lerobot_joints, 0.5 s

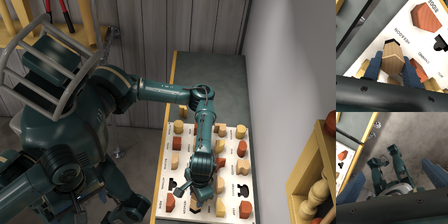R joints 149 53 -102 114 -43 108 -95, 291 -219 367, 0 0 -100, -35 -94 0, 110. L joints 83 29 -81 97 85 -97 -57, 463 92 97, 0 0 -100, -82 57 0, 36. Torso joints 347. Base. Camera 649 -426 1124, -34 58 -74, 86 51 1
{"right_j1.pos": 148.8, "right_j2.pos": 53.5, "right_j3.pos": -102.2, "right_j4.pos": 114.4, "right_j5.pos": -43.2, "right_j6.pos": 107.7, "right_j7.pos": -95.1, "right_grip.pos": 100, "left_j1.pos": 83.2, "left_j2.pos": 28.6, "left_j3.pos": -80.6, "left_j4.pos": 96.8, "left_j5.pos": 84.9, "left_j6.pos": -96.8, "left_j7.pos": -57.1, "left_grip.pos": 33, "t1.pos": 346.6, "forward.pos": 0.0, "left.pos": 0.0, "turn_left.pos": 0.0}

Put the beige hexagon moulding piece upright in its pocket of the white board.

{"right_j1.pos": 148.8, "right_j2.pos": 53.5, "right_j3.pos": -102.2, "right_j4.pos": 114.4, "right_j5.pos": -43.2, "right_j6.pos": 107.8, "right_j7.pos": -95.2, "right_grip.pos": 100, "left_j1.pos": 81.7, "left_j2.pos": 28.3, "left_j3.pos": -81.4, "left_j4.pos": 96.4, "left_j5.pos": 83.4, "left_j6.pos": -95.5, "left_j7.pos": -57.9, "left_grip.pos": 21, "t1.pos": 346.6, "forward.pos": -0.1, "left.pos": 0.2, "turn_left.pos": 0.0}
